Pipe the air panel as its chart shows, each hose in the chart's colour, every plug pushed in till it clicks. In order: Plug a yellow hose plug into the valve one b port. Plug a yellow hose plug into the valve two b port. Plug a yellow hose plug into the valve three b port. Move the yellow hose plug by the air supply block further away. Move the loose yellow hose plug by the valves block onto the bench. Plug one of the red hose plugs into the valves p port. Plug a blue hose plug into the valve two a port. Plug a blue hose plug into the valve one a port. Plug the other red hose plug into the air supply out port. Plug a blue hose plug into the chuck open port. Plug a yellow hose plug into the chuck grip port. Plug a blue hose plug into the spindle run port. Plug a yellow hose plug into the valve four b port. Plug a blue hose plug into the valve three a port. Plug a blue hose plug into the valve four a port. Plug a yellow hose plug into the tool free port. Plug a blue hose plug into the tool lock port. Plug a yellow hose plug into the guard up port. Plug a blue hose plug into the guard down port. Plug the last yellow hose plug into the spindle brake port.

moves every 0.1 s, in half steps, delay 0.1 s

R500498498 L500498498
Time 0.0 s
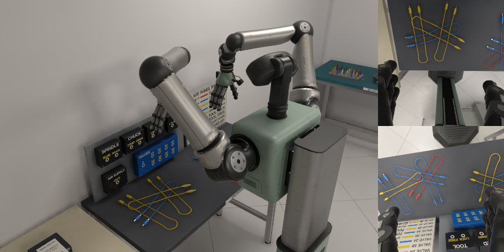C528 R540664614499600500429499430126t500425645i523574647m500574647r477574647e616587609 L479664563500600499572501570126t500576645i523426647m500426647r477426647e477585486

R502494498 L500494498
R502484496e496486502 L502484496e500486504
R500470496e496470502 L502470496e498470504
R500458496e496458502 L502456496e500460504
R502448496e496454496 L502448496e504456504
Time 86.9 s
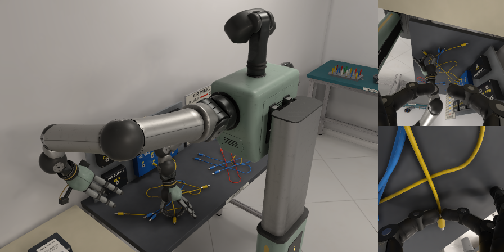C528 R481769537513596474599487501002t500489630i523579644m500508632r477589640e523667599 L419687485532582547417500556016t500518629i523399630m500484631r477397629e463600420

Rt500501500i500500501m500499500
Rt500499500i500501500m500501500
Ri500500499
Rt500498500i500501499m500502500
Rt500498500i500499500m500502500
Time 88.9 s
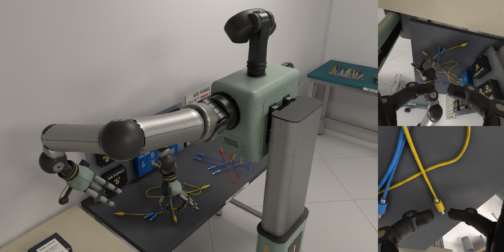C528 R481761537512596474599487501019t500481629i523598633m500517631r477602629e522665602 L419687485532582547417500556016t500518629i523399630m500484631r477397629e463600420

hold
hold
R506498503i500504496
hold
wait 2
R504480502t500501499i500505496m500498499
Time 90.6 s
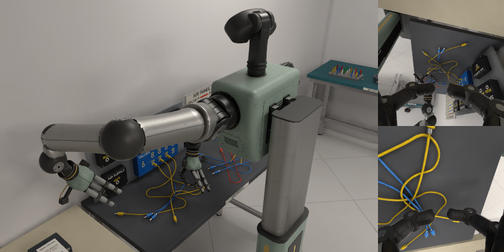C528 R497751571486595472570490430016t500482629i523601631m500516631r477603629e560667641 L419687485532582547417500556016t500518629i523399630m500484631r477397629e463600420

R549498594500564504500
R549498596500566502500
R549498594500564502500
R550500592502564504500
R549498594502564504500e589470510
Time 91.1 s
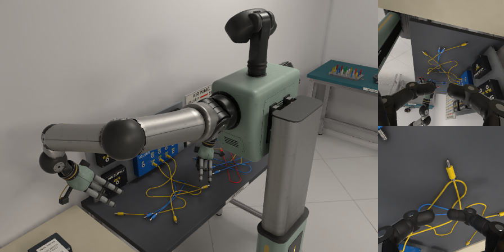C528 R510750597470594486517490402016t500482629i523603629m500516631r477603629e592665650 L419687485532582547417500556016t500518629i523399630m500484631r477397629e462600420

R551498595502564502500
R549498594504564502500
R549500594504566502500
R549498594504564502500
R551498597504564502500
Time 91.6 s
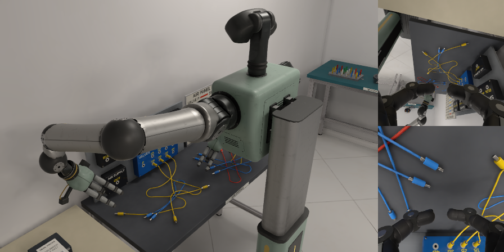C528 R523750623466594508457492410016t500482629i523603629m500516631r477603629e613657651 L419687485532582547417500556016t500518629i523399630m500484631r477397629e462600420

R549498596504566502500
R549500594504566502500
R549502594504564500500
R551506597504564498500e502490504
R548516592502562498500e493496505
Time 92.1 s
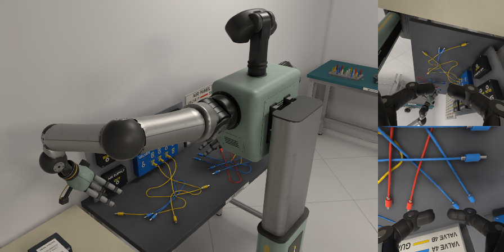C528 R536750650476592530413493451016t500482629i523603629m500516631r477603629e622653650 L419687485532582547417500556016t500518629i523399630m500484631r477397629e462600420

R536536571502550500500
R525552545502534500500
R515548524502516500500
R505534507
R502518498
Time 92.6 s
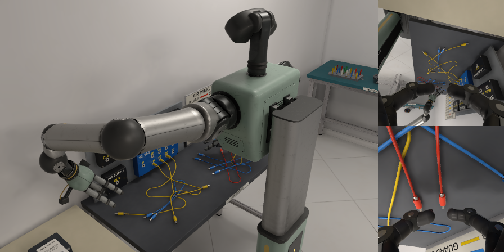C528 R545760667490592538401494488016t500482629i523603629m500516631r477603629e620655650 L419687485532582547417500556016t500518629i523399630m500484631r477397629e462600420

R502506498500500500500
hold
hold
R502498498
hold
R498508498
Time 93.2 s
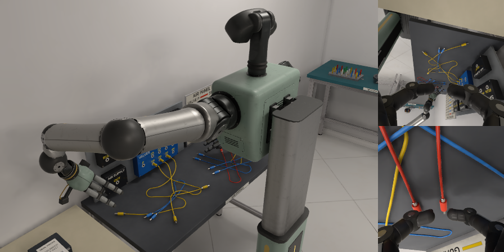C528 R545762667490592538401494488016t500482629i523603629m500516631r477603629e619656649 L419687485532582547417500556016t500518629i523399630m500484631r477397629e462600420

R492526499
R492536499
R496532500
R498522498
R502510498
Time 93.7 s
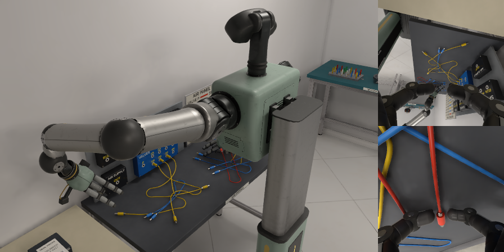C528 R543769667490592538401494488016t500482629i523603628m500516631r477603629e617660649 L419687485532582547417500556016t500518629i523399630m500484631r477397629e462600420

hold
Ri500498502
hold
Ri500497503
hold
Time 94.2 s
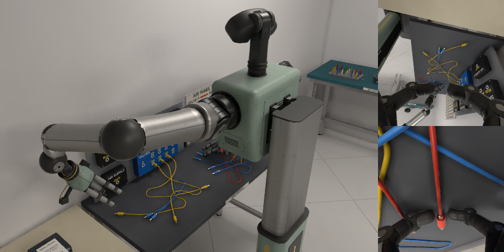C528 R543770667489592538401493488016t500483629i523604627m500516631r477603629e617660648 L419687485532582547417500556016t500518629i523399630m500484631r477397629e462600420

Ri500498502
Ri500499501
Rt500503500i500498502m500497500
Rt500505500i500498501m500495500
Rm500495500
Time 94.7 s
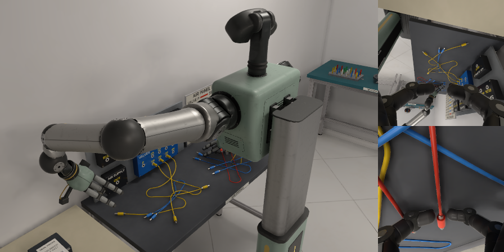C528 R543770667489592538401493488014t500484629i523604628m500515631r477603629e617660648 L419687485532582547417500556016t500518629i523399630m500484631r477397629e462600420

Rt500504500i500499501m500495500
Rt500503500m500495500
Rt500503500m500495500
Rt500504500m500495500
Rt500499500m500499500
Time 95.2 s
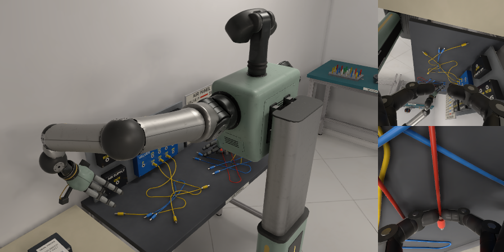C528 R543770667489592538401493488002t500489629i523604628m500508631r477603629e617660648 L419687485532582547417500556016t500518629i523399630m500484631r477397629e462600420

Rt500503498i500498502m500493496r500498502
Rt500507495i500495505m500487492r500495504
Rt500510493i500492507m500484489r500494505
Rt500510494r500494505
R504496500r500494505
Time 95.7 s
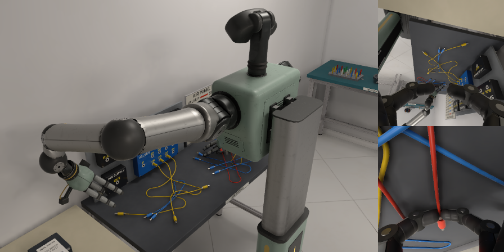C528 R543770666489592538401493488000t500490629i523603629m500506630r477597633e617660648 L419687485532582547417500556016t500518629i523399630m500484631r477397629e462600420

R504484500i500492507r500493505
R502464498502498498500i500492507r500493505
R497442494i500492506r500493504
R482430480500494498500t500507496i500492505m500489493r500493504
R460428461498490498500t500506497i500494504m500491495r500493504e468490514
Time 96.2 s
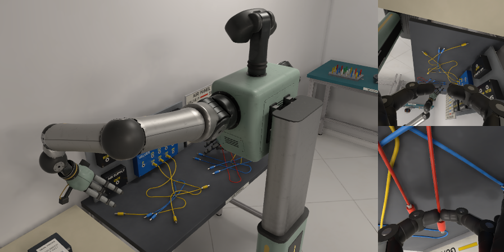C528 R542761665489592538401494486000t500490629i523592637m500506630r477588640e618658649 L419687485532582547417500556016t500518629i523399630m500484631r477397629e462600420

R438442442498484498500t500507496i500493504m500489493r500493504
R425464433498482498500t500508495i500493504m500488492r500494503
R418480424496480498500t500509495i500495503m500486491
R418486424496480498500t500508495i500496502m500488492r500497501
R418490424498480498500t500505497i500497501m500492495r500497501
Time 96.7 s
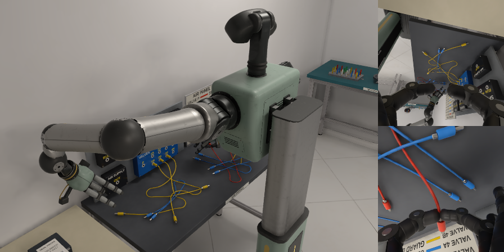C528 R523749648484593534405494471000t500490629i523583643m500506631r477579644e605661651 L419687485532582547417500556016t500518629i523399630m500484631r477397629e462600420

R418492424498480498500t500503498i500499500m500494497r500501500e396516492
R419492420496480498500i500501499r500505498e386490497
R420492424498480498500i500503498r500506497e382472496
R420494424498478498500t500504498i500504498r500505497e378464490
R422496424496480498500t500505497m500493496e383460482
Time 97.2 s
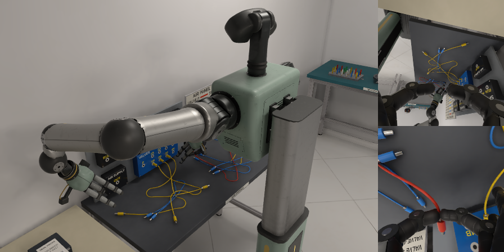C528 R498748625480594528413496451000t500489629i523583642m500506631r477583642e570660649 L419687485532582547417500556016t500518629i523399630m500484631r477397629e462600420

R420496422496480498500i500499500r500499500e387466469
R422498426498480498500t500506497i500497501m500492495r500498501e404486459
R420498424498478498500i500497502r500497502
R420498424496478498500t500505497i500497502r500496502
R417498432496480498500i500497502
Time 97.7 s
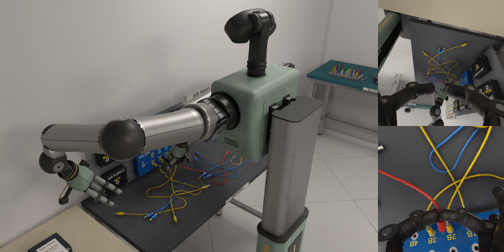C528 R478747606478595523423497436000t500490629i523582643m500506631r477582643e547656640 L419687485532582547417500556016t500518629i523399630m500484631r477397629e463600420

R411502437498480500500i500497501r500497501
R412502460500484500500r500498501
R423506489498488500500t500506496m500490494
R442506511t500507496i500499500m500489493
R465504520500498502500t500508495m500487492e480490482
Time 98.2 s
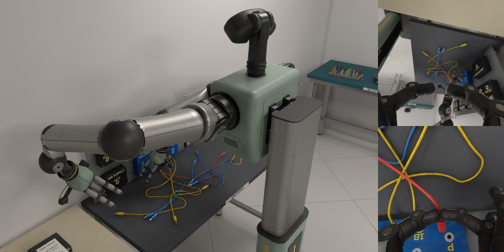C528 R454749597477596518433497426000t500490629i523578645m500506631r477578645e530656623 L418687485532582547417500556016t500518629i523399630m500484631r477397629e463600420

R484500516m500489493
R497500508t500505497i500499501m500492495r500499500
Ri500500501
R502498498
hold
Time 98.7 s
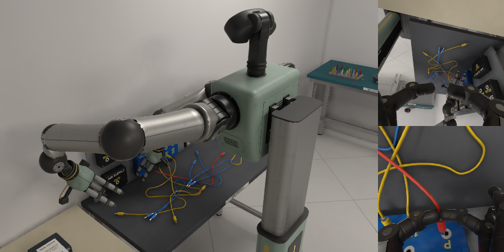C528 R451750599476595518433497426000t500490629i523578645m500506631r477577645e528655622 L419687485532582547417500556016t500518629i523399630m500484631r477397629e463600420

hold
R502498500
R496500500496504498500
R490500497491508493500
R493500495
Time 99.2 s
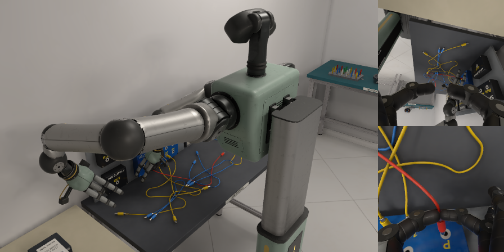C528 R450750599478596516432497427000t500490629i523578646m500506631r477577645e528655622 L419687485532582547417500556016t500518629i523399630m500484631r477397629e463600420

R498500500
R498498502
R498496504
R497496506
R497498506
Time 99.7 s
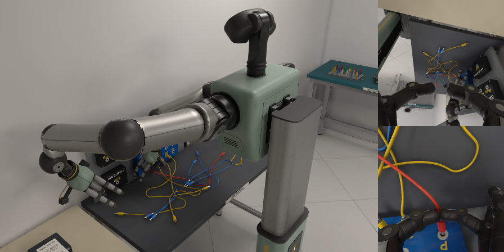C528 R448750599480597515430496428000t500490629i523578646m500506631r477577645e526655619 L419687485532582547417500556016t500518629i523399630m500484631r477397629e463600420

R497498506
R497498506
hold
Rt500506496i500500499m500491494r500501500
Rt500507496m500489493
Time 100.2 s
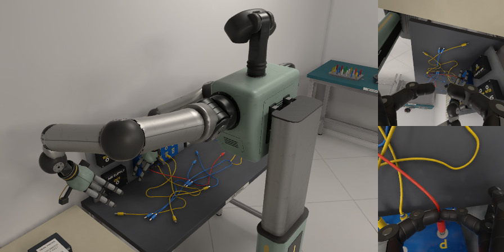C528 R447750600480597515431496428000t500490629i523577646m500506631r477577645e525654619 L419687485532582547417500556016t500518629i523399630m500484631r477397629e463600420

Rt500508495m500488492
Rt500509494i500501500m500487491
R500498504t500510493m500485489
R497498506
R495498509
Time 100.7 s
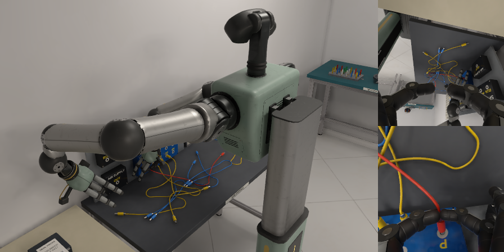C528 R447750600480597515431496428000t500490629i523578645m500506631r477578645e525654618 L419687485532582547417500556016t500518629i523399630m500484631r477397629e463600420

R490496517t500510494
R485492522
R481492524t500509495m500486491
R479492528t500506497i500502499m500490494r500502499
R483492522t500504498i500506497m500494497r500506497
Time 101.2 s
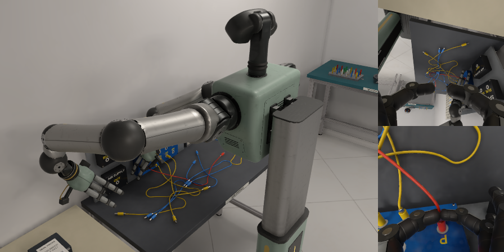C528 R445750602480597514431497428000t500490629i523578645m500506631r477578645e524654617 L419687484532582547417500556016t500518629i523399630m500484631r477397629e463600420

Ri500509495r500509495
R490492517t500504498i500510494r500510495
R499498508
R506502497t500506497m500491494r500504498
R511502489
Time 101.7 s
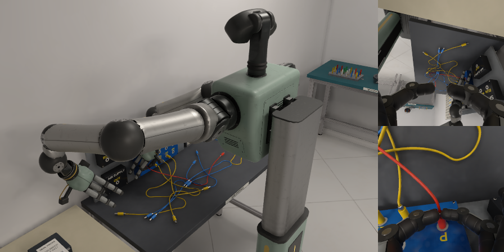C528 R445749603480597515431496428001t500489630i523589639m500508632r477590639e524653617 L419687485532582547417500556016t500518629i523399630m500484631r477397629e462600420

R511502489t500507496i500500501m500489493r500499500
hold
Rt500508495i500497502m500488492r500497501
Ri500498501m500488492r500496502
R504498500t500508495i500498501m500487492r500496503
